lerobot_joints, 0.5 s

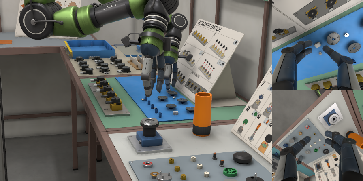R joints 29 -7 115 -42 -107 -99, 333 -441 993, 0 0 -100, 55 84 0, 38, tips 0 -28 145, 12 27 147, -12 27 147. L joints -5 30 41 35 -91 58, 571 115 839, -1 0 -100, -52 -86 0, 28, tips 0 23 145, 12 -22 146, -12 -22 146. Torso joints 778. Base. Camera 13 -1514 1311, 24 93 -28, 97 -25 2
{"right_j1.pos": 29.0, "right_j2.pos": -6.6, "right_j3.pos": 115.4, "right_j4.pos": -42.0, "right_j5.pos": -106.9, "right_j6.pos": -99.1, "right_grip.pos": 30, "right_thumb_x.pos": 0.0, "right_thumb_y.pos": -28.2, "right_thumb_z.pos": 145.5, "right_index_x.pos": 11.5, "right_index_y.pos": 26.9, "right_index_z.pos": 146.6, "right_middle_x.pos": -11.5, "right_middle_y.pos": 26.9, "right_middle_z.pos": 146.6, "left_j1.pos": -4.9, "left_j2.pos": 29.8, "left_j3.pos": 40.7, "left_j4.pos": 35.1, "left_j5.pos": -90.8, "left_j6.pos": 57.9, "left_grip.pos": 22, "left_thumb_x.pos": 0.0, "left_thumb_y.pos": 22.8, "left_thumb_z.pos": 145.4, "left_index_x.pos": 11.5, "left_index_y.pos": -22.3, "left_index_z.pos": 146.4, "left_middle_x.pos": -11.5, "left_middle_y.pos": -22.0, "left_middle_z.pos": 146.4, "t1.pos": 777.5, "forward.pos": 0.0, "left.pos": 0.0, "turn_left.pos": 0.0}

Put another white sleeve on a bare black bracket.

{"right_j1.pos": 29.0, "right_j2.pos": -6.6, "right_j3.pos": 115.4, "right_j4.pos": -42.0, "right_j5.pos": -106.9, "right_j6.pos": -99.2, "right_grip.pos": 30, "right_thumb_x.pos": 0.0, "right_thumb_y.pos": -28.4, "right_thumb_z.pos": 145.5, "right_index_x.pos": 11.5, "right_index_y.pos": 27.3, "right_index_z.pos": 146.7, "right_middle_x.pos": -11.5, "right_middle_y.pos": 27.3, "right_middle_z.pos": 146.7, "left_j1.pos": -5.0, "left_j2.pos": 32.9, "left_j3.pos": 31.9, "left_j4.pos": 35.1, "left_j5.pos": -86.1, "left_j6.pos": 54.6, "left_grip.pos": 22, "left_thumb_x.pos": 0.0, "left_thumb_y.pos": 22.8, "left_thumb_z.pos": 145.4, "left_index_x.pos": 11.5, "left_index_y.pos": -22.4, "left_index_z.pos": 146.4, "left_middle_x.pos": -11.5, "left_middle_y.pos": -22.1, "left_middle_z.pos": 146.3, "t1.pos": 777.5, "forward.pos": 0.1, "left.pos": 0.0, "turn_left.pos": 0.0}
